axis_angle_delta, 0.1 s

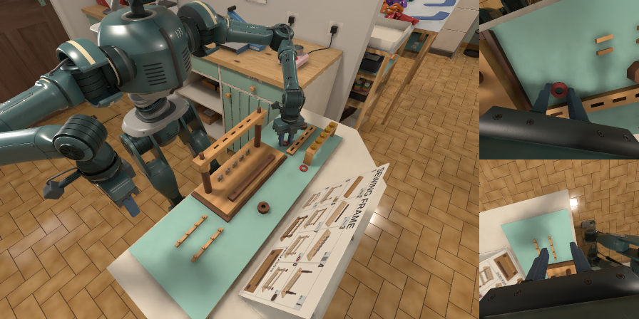R 372 -370 242, 0 0 -100, -100 1 0, 42. L 451 244 30, 0 0 -100, 50 86 0, 31. Base. Camera 762 -433 712, -43 52 -74, 78 62 -2

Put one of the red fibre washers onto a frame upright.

right position: 0.1 0.0 0.0
left position: 0.0 0.1 0.3; rotation: 0.87 -0.15 0.47 0.2; gripper: 0.0
base: 0.0 0.0 0.0
